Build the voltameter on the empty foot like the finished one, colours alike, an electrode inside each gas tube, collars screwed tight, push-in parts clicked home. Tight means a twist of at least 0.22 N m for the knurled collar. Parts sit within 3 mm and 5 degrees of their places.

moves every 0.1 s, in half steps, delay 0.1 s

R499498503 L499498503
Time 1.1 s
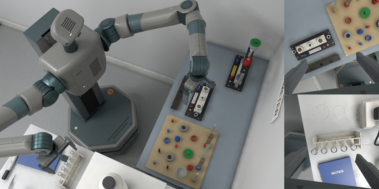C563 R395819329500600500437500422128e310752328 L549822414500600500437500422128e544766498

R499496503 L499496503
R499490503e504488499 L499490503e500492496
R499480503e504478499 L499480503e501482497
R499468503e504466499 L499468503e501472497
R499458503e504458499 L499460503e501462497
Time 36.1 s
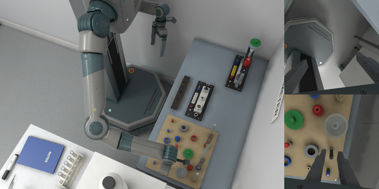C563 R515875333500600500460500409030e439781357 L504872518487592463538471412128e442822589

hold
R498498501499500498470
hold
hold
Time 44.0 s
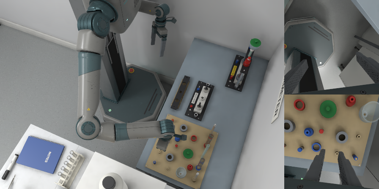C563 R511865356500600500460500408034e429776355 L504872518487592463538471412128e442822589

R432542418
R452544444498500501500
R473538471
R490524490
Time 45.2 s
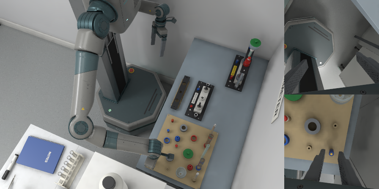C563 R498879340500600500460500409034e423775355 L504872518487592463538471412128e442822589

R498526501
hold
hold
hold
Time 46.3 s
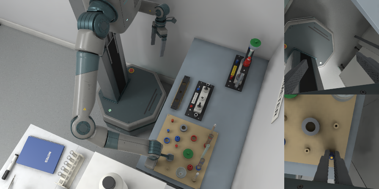C563 R498884340500600500460500408012e424778357 L504872518487592463538471412128e442822589

R501464504
R508450517
R521448537
R538452566
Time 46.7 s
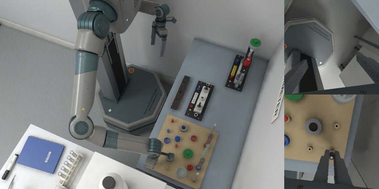C563 R499878342500600499460500409012e423776356 L504872518487592463538471412128e442822589

R553460596
R565468614
R569472621
R569478621e562542518
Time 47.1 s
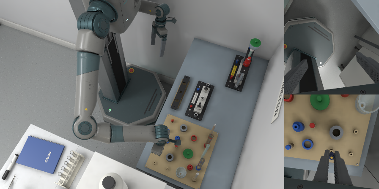C563 R508872357500600499460499409012e426778356 L504872518487592464538471412128e442822589

R568482622
R569484623
R571486622
R569488623
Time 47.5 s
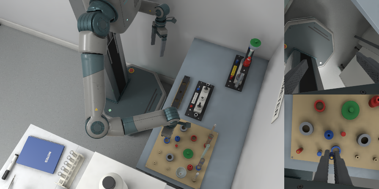C563 R521869378500600499460499409012e437786360 L504872518487592464538471412128e442822589

R569488623
R569490623
R571492622
R571494622
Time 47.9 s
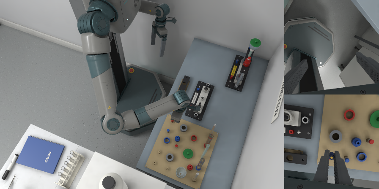C563 R533868398500600499460499409012e452795368 L504872518487592464538471412128e442822589

R571496622
R569498623
R571500622e595530576
R569502623e593524580
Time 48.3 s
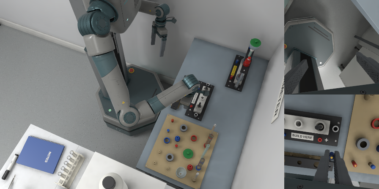C563 R546867419500600499460499409012e468803379 L504872518487592463538471412128e442822589

R571504622
R569508623
R567514617
R556522600
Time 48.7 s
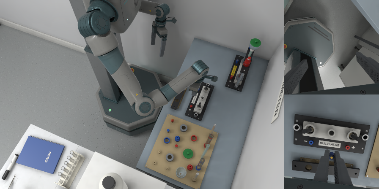C563 R558869440500600499460499409012e485807394 L504872518487592463538471412128e442822589

R544532577
R525538546
R511540522
R502528506
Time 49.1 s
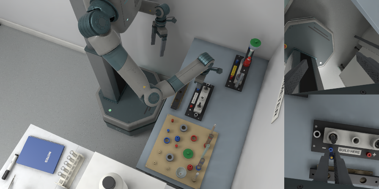C563 R566875452500600499460499409012e494809407 L504872518487592463538471412128e442822589

R498514501
hold
hold
hold
R497506500
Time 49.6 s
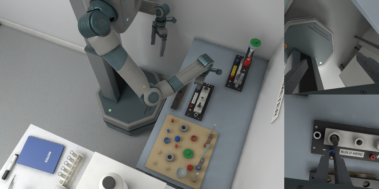C563 R566878453500600499460500408012e494810408 L504872518487592463538471412128e442822589

R497516500
R496522501
R498522501
R498524501
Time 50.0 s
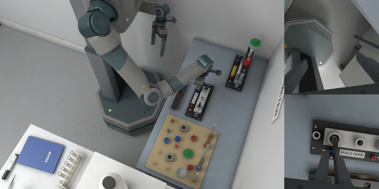C563 R566880452500600499460499408012e493811409 L504872518487592463538471412128e442822589

R498526501
R497534500
R497542500
hold
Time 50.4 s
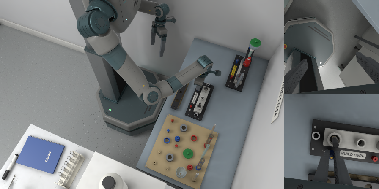C563 R566881452501600499460499409012e493811410 L503872518487592463538470412128e442822589

hold
R497516500
R497506500
R497498500
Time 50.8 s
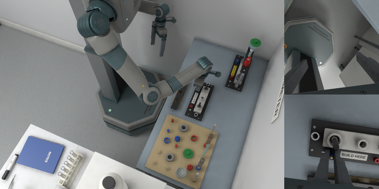C563 R566883452500600499460500408012e493812410 L503872518487592463538471412128e442822589

R498490501e501494492
R498488501
hold
hold
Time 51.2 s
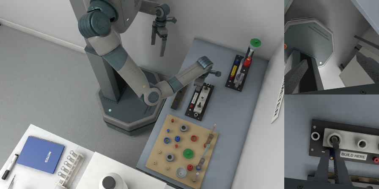C563 R566883452500600499460499408012e493811409 L504872518487592463538471412128e442822589

R498496501
hold
hold
R498488501
R498480501
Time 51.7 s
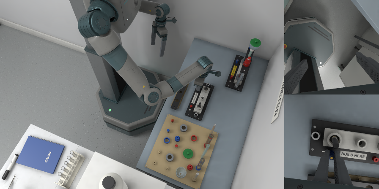C563 R566882452500600499460499408012e493811409 L504872518487592463538471412128e442822589

R498474501
R497474500
R497480500
hold
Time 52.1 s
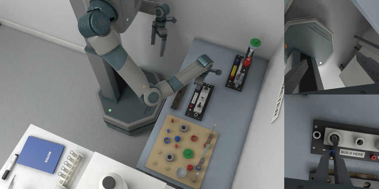C563 R566878453500600499460500409012e494810408 L504872518487592463538471412128e442822589

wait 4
R499500498
hold
hold
hold
R497506500
R497514500
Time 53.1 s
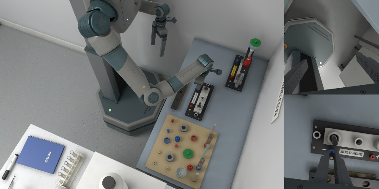C563 R566878452500600499460500408012e494810408 L504872518487592463538471412128e442822589

R498520501
R498518501
R498514501
R498512501
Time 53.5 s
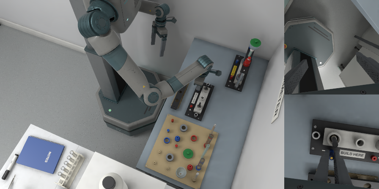C563 R566881452500600499460499408012e493811409 L504872518487592463538471412128e442822589

hold
hold
hold
hold
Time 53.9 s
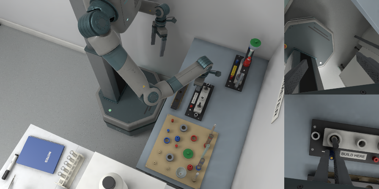C563 R566882452500600499460499408012e493811409 L504872518487592463538471412128e442822589

R497502500
R497506500
R497508500
R498508501
R498502501
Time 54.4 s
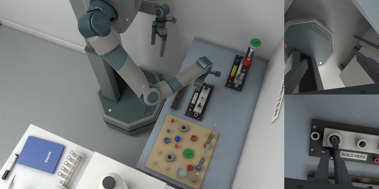C563 R566883452500600499460500408012e493811409 L504872518487592463538471412128e442822589

R497498500
hold
R497498500500500500513
hold
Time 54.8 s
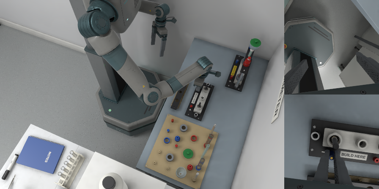C563 R566883452500600499460500408012e493811409 L504872518487592463538471412128e442822589

hold
hold
R500496500
R500484500
R500470500
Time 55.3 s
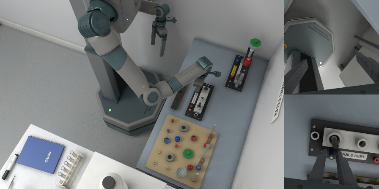C563 R566883452500600499460499408025e493811409 L504872518487592463538471412128e442822589

R498458501
R498456501
R498468501
hold
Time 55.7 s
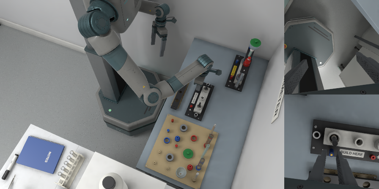C563 R566877452501600499460500408025e493810408 L504872518487592463538471412128e442822589

hold
hold
R498498501500500500475
hold
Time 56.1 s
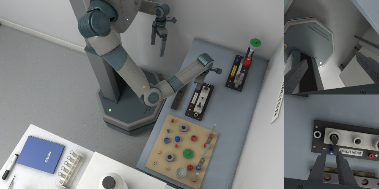C563 R566876452500600499460499409025e494810408 L504872518487592463538471412128e442822589

hold
hold
R497500500
R497508500
R497518500
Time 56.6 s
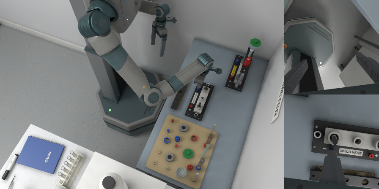C563 R566876452500600499460499409000e494810408 L504872518487592463538471412128e442822589

R498526501
R500528500
R498530501
R498536501
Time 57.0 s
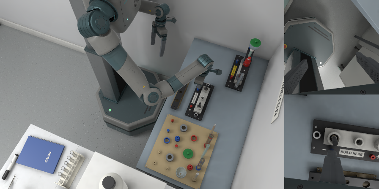C563 R566878452500600499460499408000e493810408 L503872518487592463538470412128e442822589

R497538500
R497536500
R497524500
R497510500
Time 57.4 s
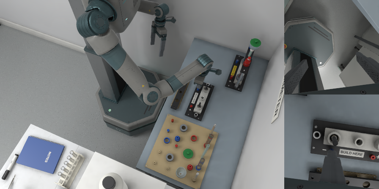C563 R566878452501600499460499408000e494810409 L503872518487592463538470412128e442822589

R497494500e500496490
R498482501
R498480501
R498482501502500499525
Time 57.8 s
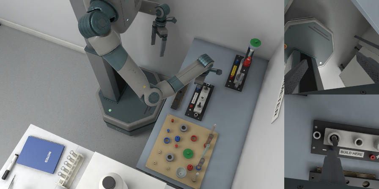C563 R566877452500600499460499408000e494810408 L504872518487592463538471412128e442822589

hold
hold
R497498500
R497500500
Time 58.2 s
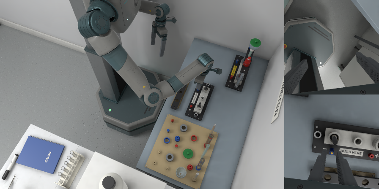C563 R566876452500600500460500409025e494810407 L504872518487592463538471412128e442822589

R497506500
R498516501
R498526501
R498534501
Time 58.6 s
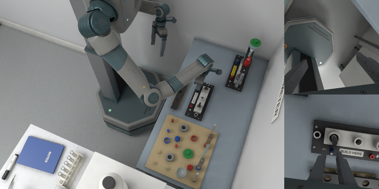C563 R566877452500600500460500409025e494810407 L504872518487592463538471412128e442822589

R497532500
R497528500499500498500
hold
hold
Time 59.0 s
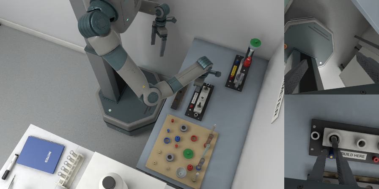C563 R566883452500600500460500409025e493811409 L504872518487592463538471412128e442822589

hold
R498500501500500500475
hold
hold
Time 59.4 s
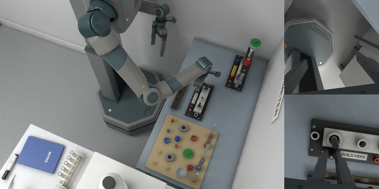C563 R566883452501600500460500408013e492812409 L504872518487592463538471412128e442822589

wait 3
R500496500
hold
R500494500
hold
hold
R500494500500500500518
hold
hold
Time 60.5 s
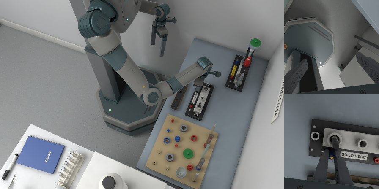C563 R566883452501600499460500409029e493811409 L504872518487592463538471412128e442822589

R496500501
R497492500
R497478500
R495464496
R490456490
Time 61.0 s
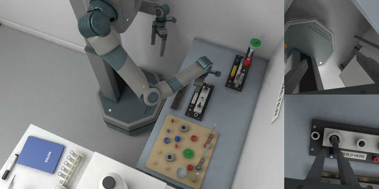C563 R566882452500600499460500408030e493811409 L504872518487592463538471412128e442822589

R477458473
R457464447
R439474423500500500504
R427482407e427488415
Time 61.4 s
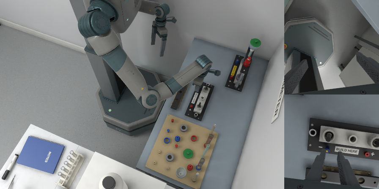C563 R563875448501600499460500408030e490810404 L504872518487592463538471412128e442822589

R419486401e419482411
R418490399
R418492399
R419496398
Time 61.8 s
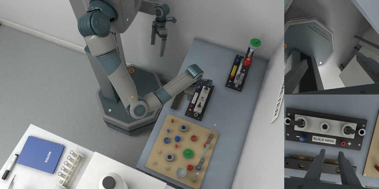C563 R549872432501600500460500408034e476808389 L504872518487592463538471412128e442822589

R418498399
R420500398
R423504405
R429508413
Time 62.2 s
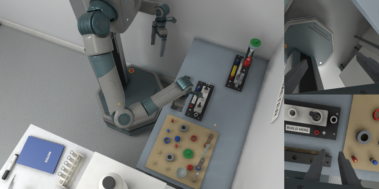C563 R536872414501600500460500408034e459803376 L504872518487592463538471412128e442822589

R446514433
R466520458
R483520481
hold
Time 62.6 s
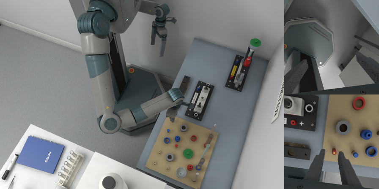C563 R525874402501600500460500408034e447798369 L504872518487592463538471412128e442822589

hold
hold
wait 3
R502496503
hold
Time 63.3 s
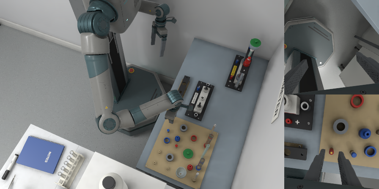C563 R524876401501600500460500408034e446798369 L504872518487592463538471412128e442822589

hold
R500498503
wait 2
R498514501
R498528501
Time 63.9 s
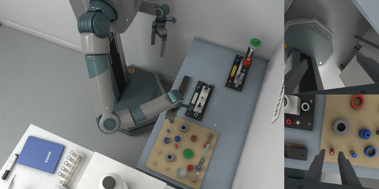C563 R525876401501600500460500409034e447798370 L504872518487592463538471412128e442822589

R497540502
R498540501500500500500
R498528501
hold
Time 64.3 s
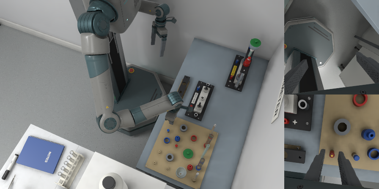C563 R525882401500600500460500409034e446800371 L504872518487592463538471412128e442822589

hold
hold
R500498503500500500466
hold
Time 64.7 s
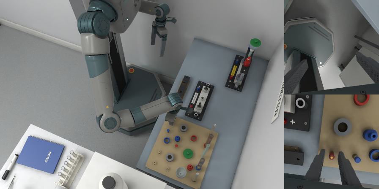C563 R525884401500600500460500408034e446801372 L504872518487592463538471412128e442822589

hold
hold
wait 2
R498484501
R500470503
